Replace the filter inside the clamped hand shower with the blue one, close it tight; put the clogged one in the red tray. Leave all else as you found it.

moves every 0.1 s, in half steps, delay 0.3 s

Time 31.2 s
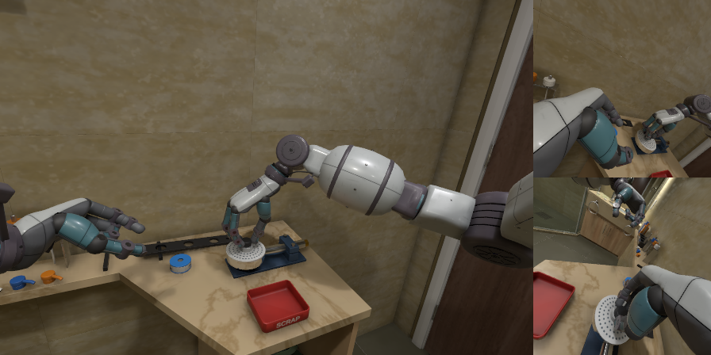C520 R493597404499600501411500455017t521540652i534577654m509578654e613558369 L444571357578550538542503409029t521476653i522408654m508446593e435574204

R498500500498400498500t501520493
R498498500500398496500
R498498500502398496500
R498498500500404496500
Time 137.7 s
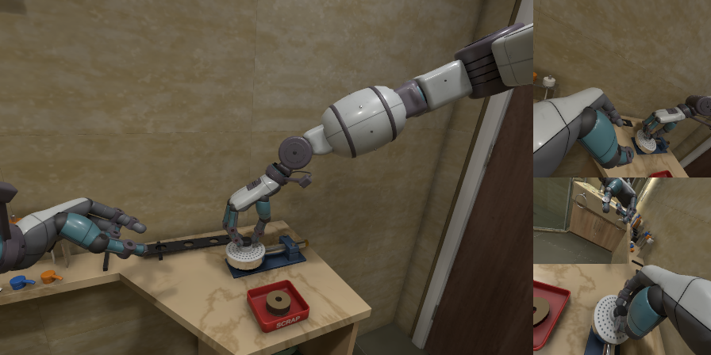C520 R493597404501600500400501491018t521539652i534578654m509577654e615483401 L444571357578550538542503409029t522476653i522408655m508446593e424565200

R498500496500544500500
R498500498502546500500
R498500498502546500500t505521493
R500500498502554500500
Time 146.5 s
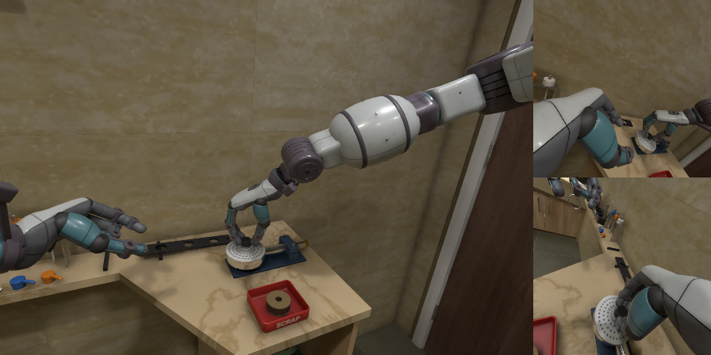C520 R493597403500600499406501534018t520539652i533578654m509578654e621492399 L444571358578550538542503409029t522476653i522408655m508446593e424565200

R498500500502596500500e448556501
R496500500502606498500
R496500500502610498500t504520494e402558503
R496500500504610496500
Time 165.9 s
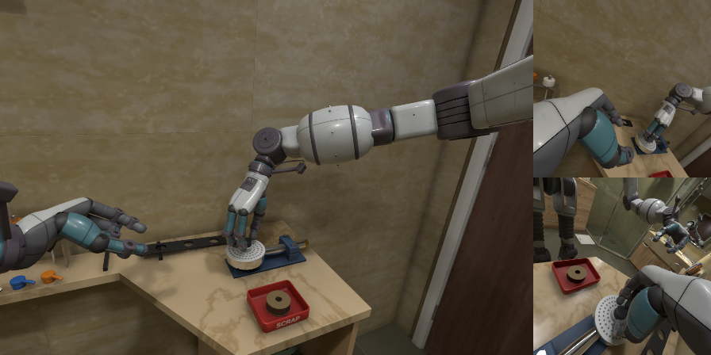C520 R492598404500600500442500418031t521532653i533583655m509584655e605509399 L444571358578550538542503409029t522476653i522408655m508446593e424565200

R500500500500506500500t500504500i500502500m500496500
R500500500500504500500t500499500i500499499m500501500
R500502500500510500500t502518495i499489497m500493497
R500500500500528500500t503531489i498481495m499486494
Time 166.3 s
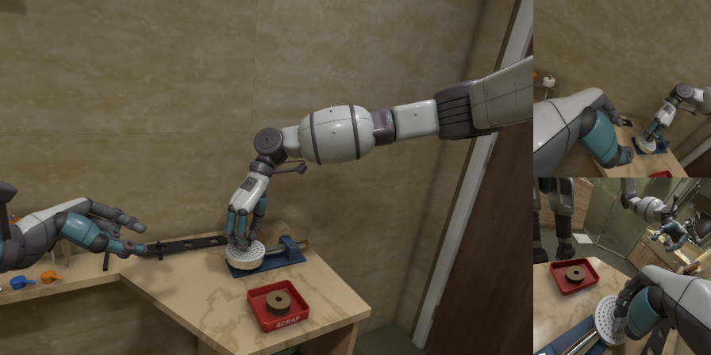C520 R492597404500600500439500421022t521537653i534580655m509578654e606509399 L444571357578550538542503409029t522476653i522408655m508446593e424565200

R500500500500548500500t504532487i498482494m499485493e544486496
R502500500500562500500t505532487i497482494m499486494
R502498498500568502500t505534486i496481493m499485494
R502498498502564502500t506538484i496479493m499483493
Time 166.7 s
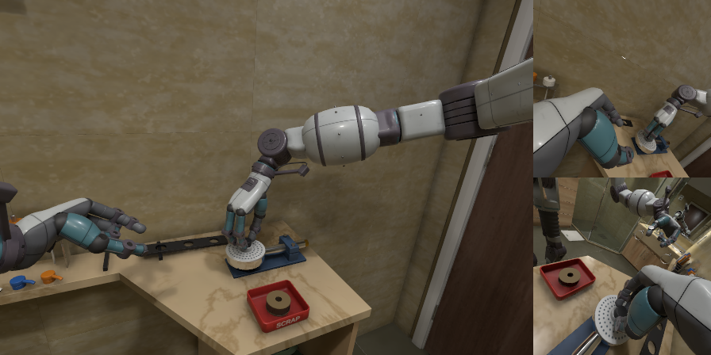C520 R492598404501600500424500434017t521539653i534577655m509576653e612507398 L444571358578550538542503409029t522476653i522408655m508446593e424565200

R500500498502560502500t507542480i496477491m499481491e534472496
R500500498500556502500t508543479i496476490m499480490e528484495
R500500498500554502500t508541481i495477491m500482491e529516487
R498500498500554500500t508538483i495479492m500483492e531542478
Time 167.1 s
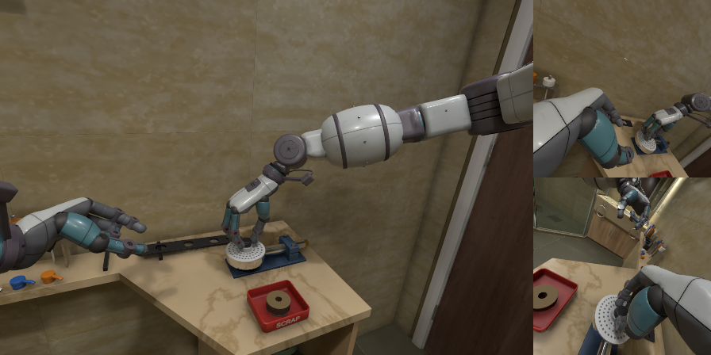C520 R493598404501600500403501477016t520540652i535577655m508576653e621503397 L444571358578550538542503409029t522476653i522408655m508446593e424565200

R498498498500552500500t508536485i496480493m501484493
R498498498500548500500t510534486i496481493m500485493
R498498500502532500500t511532488i497483494m500485494
R498498500502514500500t512529489i496485494m499487494
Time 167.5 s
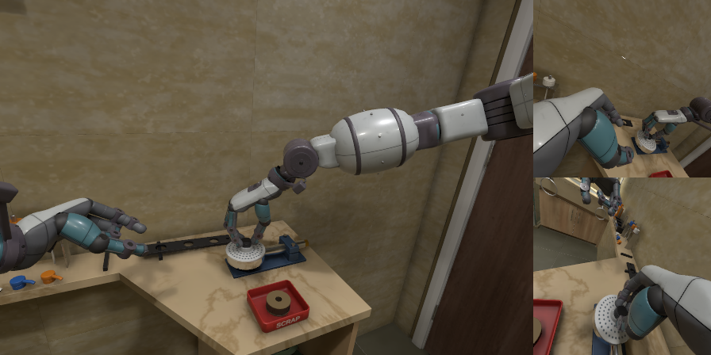C520 R493598404500600499401500516015t516540652i534576655m508576654e627508394 L444571358578550538542503409029t522476653i522408655m508446593e424565200

R498500500500504500500t512527491i497486495m499487495
Rt512526491i496487495
R500498502500504500500t513526491m500488495
R500500500500524500500
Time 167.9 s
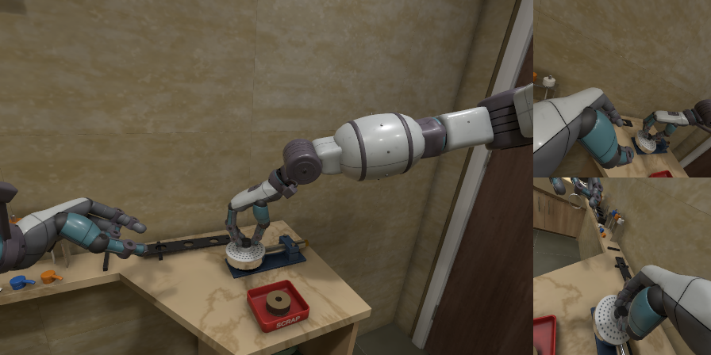C520 R493598404500600500404500529016t516540652i535575654m508577654e628511392 L444571358578550538542503409029t522476653i522408655m508446593e424565200

R500500500500552498500t513530489i497485495m500486494
R500500500500566500500t513533487i497483494m499484493
R498500500502566500500t514533487
R498500500502556500500t516533487
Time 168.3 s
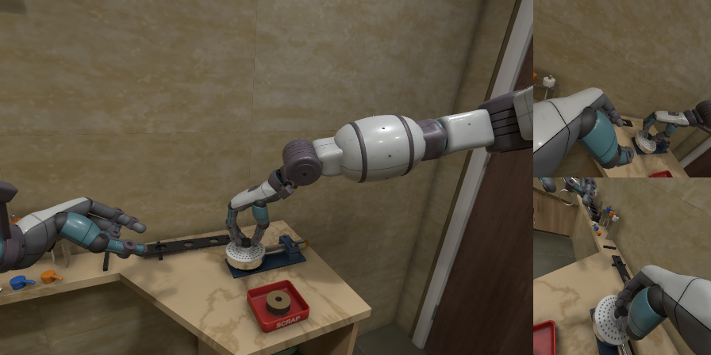C520 R493598404500600500409500540017t517540652i534576654m509577654e628512392 L444571358578550538542503409029t522476653i522408655m508446593e424565200

R500500502502534500500t518531488
Ri496484494m500486494
Rt518530489i496485494
Rt518529489m499487494
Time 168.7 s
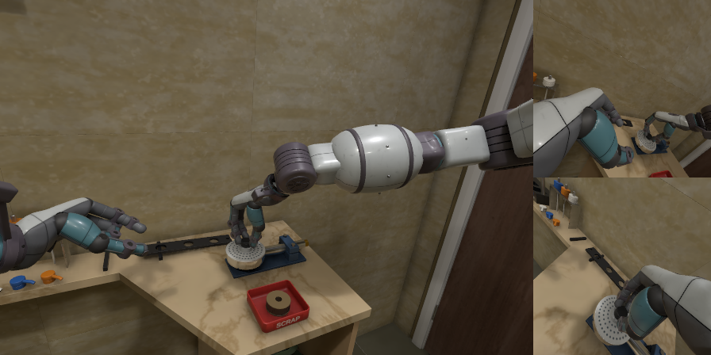C520 R492598404499600500434500575015t515540652i535575655m508576654e625522389 L444571358578550538542503409029t522476653i522408655m508446593e424565200

R498500500500512500500t518528490
R498500498500546500500m499488495e466526500
R496500498500574500500t517529489
R494500498500576500500t517529489i495482493
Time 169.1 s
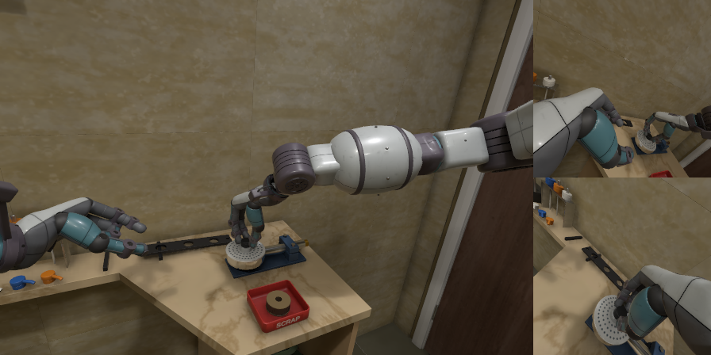C520 R493598404499600500437500577016t517540652i535576655m508576653e624523389 L444571358578550538542503409029t522476653i522408655m508446593e424565200

R494500498502560498500e442538497
R496500498502534498500t514532488
Rt509533487m500485494
Rt497528488i497483493m500482492
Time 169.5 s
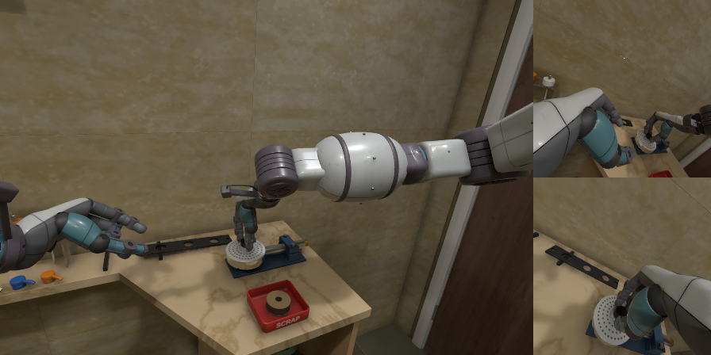C520 R492597403499600500480500598016t525539653i534575654m508576654e614531388 L444571357578550538542503409029t522476653i522408655m508446593e424565200

Rt488517492i498487495m500485493
Rt491511496m499487494
R506502492498496498500t489495502i500500499m500500498
R506502492498494498500t488467508i501520502m500519501
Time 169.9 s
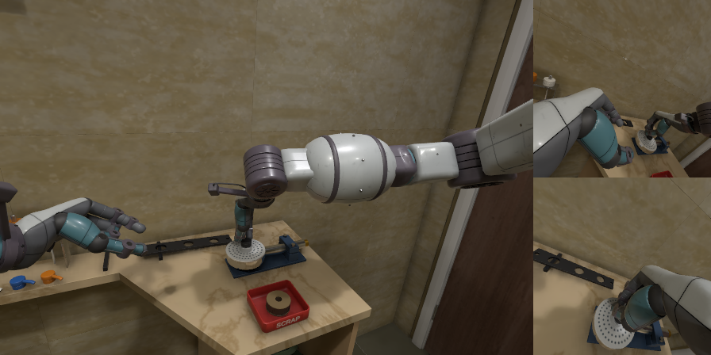C520 R491597405499600500485499599000t539560646i532572653m509573653e611532388 L444572358578550538542503409029t522476653i522408655m508446593e424565200

R506504492500492498500t486455508i502529501m500524501
R508502494500492498500t484450507i501526501m500528501
R506496498t485462500i500515500m500515501
R500482502t494488499
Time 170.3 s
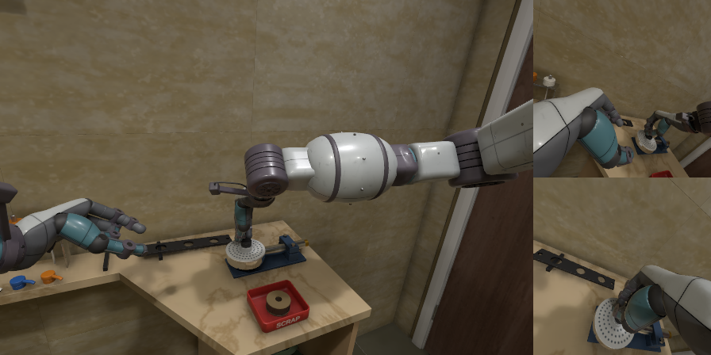C520 R491597404499600500483500598011t536552648i533582654m509583653e612532388 L444571358578550538542503409029t522476653i522408655m508446593e424565200

R500478500t499500500m500501500
R502472500502500502500t502506501
R508458498510500508500
R518448495519500515500e538482498
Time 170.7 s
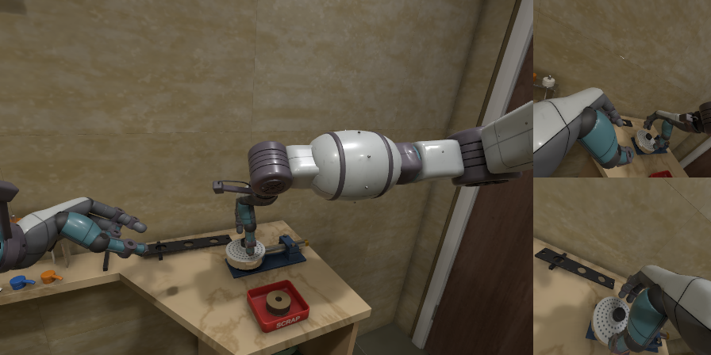C520 R492594403500600500480500598074t520509653i534603655m509604655e613530389 L444571358578550538542503409029t522476653i522408655m508446593e424565200

R536450494525500519500
R552458495527500521500
R562472495527500521500
R566478495527500523500
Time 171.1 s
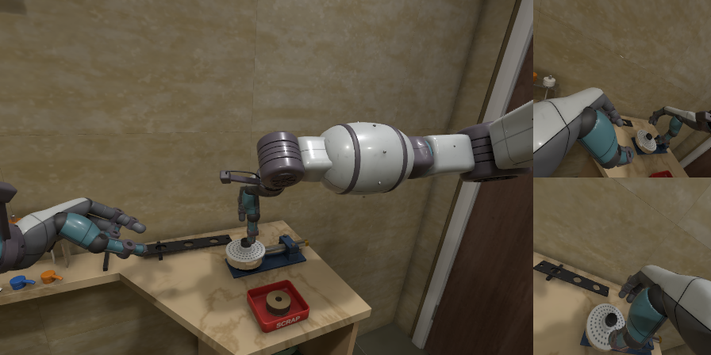C520 R496584403490599513481486597070t521513654i534603655m509604654e621527388 L444571358578550538542503409029t522476653i522408655m508446593e424565200

R568482495529500523500
R568482495529500523500e584476466
R568484495527500523500e578472466
R568484495527500523500e574472464
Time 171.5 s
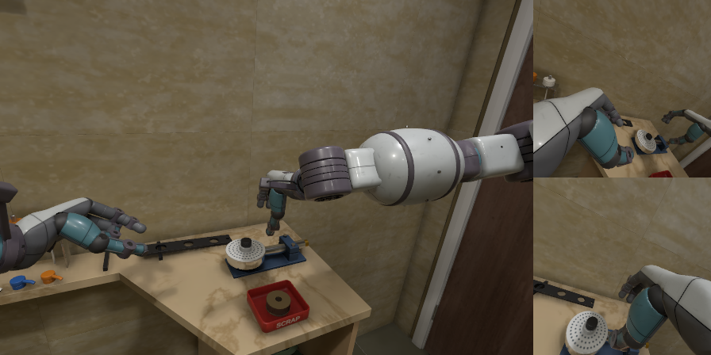C520 R509578403475591532485463592070t521513654i534603655m509604654e640524382 L444571358578550538542503409029t522476653i522408655m508446593e424565200

R568486495529500521500
R568484497529500521500
R568486497527500523500
R562486497527500521500
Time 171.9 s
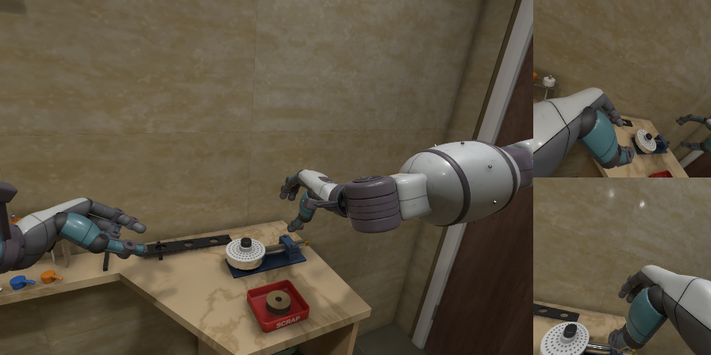C520 R523573403461577550493443582070t521513654i534603655m509604654e656518374 L444571358578550538542503409029t522476653i522408655m508446593e424565200

R550490498521500515500
R534494498515500511500
R516498499
hold
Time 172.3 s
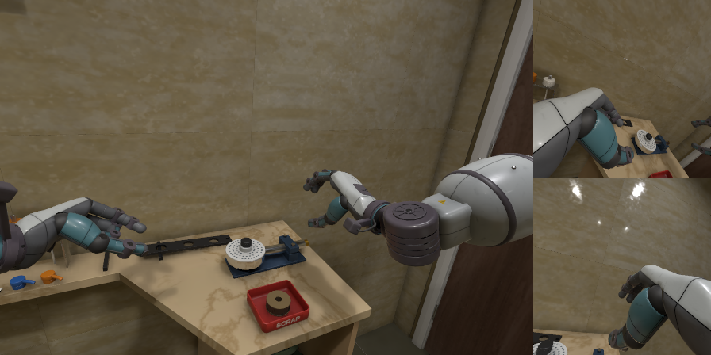C520 R534569403452562562501430571070t521513654i534603655m509604654e664514369 L444571358578550538542503409029t522476653i522408655m508446593e424565200

hold
R500502500
hold
hold
hold
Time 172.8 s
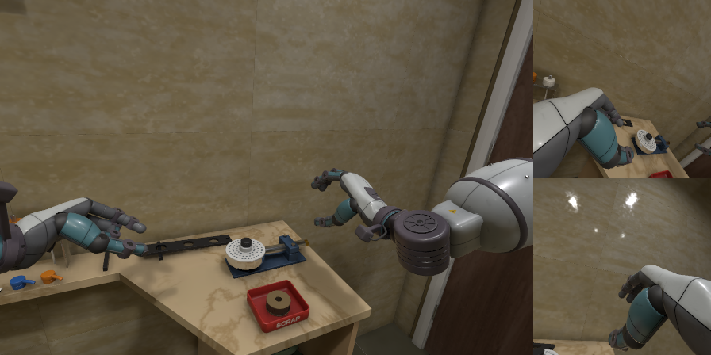C520 R537569403449557564504427568070t521513654i534603655m509604654e667512367 L444571358578550538542503409029t522476653i522408655m508446593e424565200

R502500500
hold
hold
hold
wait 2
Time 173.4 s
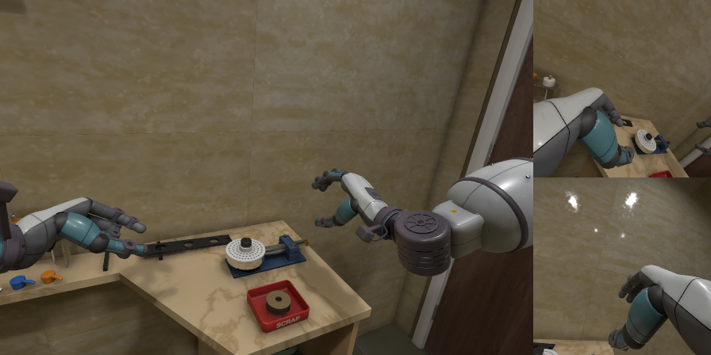C520 R537569403449557564504427568070t521513654i534603655m509604654e667512367 L444571358578550538542503409029t522476653i522408655m508446593e424565200

hold
hold
hold
hold
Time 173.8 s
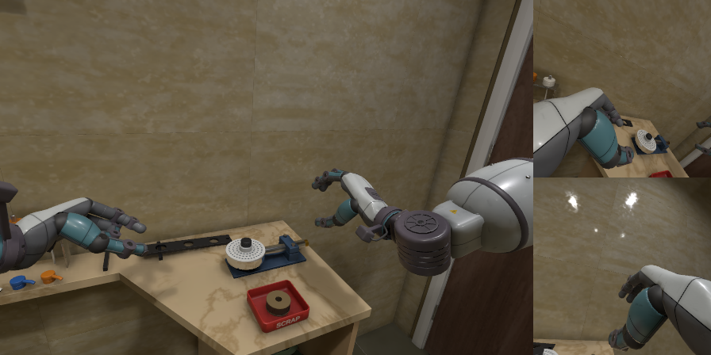C520 R537569403449557564504427568070t521513654i534603655m509604654e667512367 L444571358578550538542503409029t522476653i522408655m508446593e424565200

hold
hold
hold
hold
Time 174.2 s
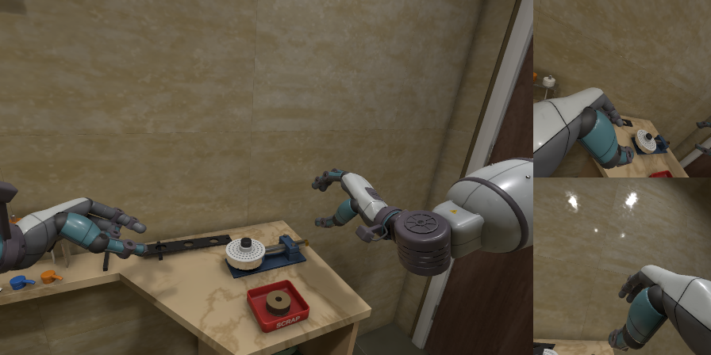C520 R537569403449557564504427568070t521513654i534603655m509604654e667512367 L444571358578550538542503409029t522476653i522408655m508446593e424565200

done
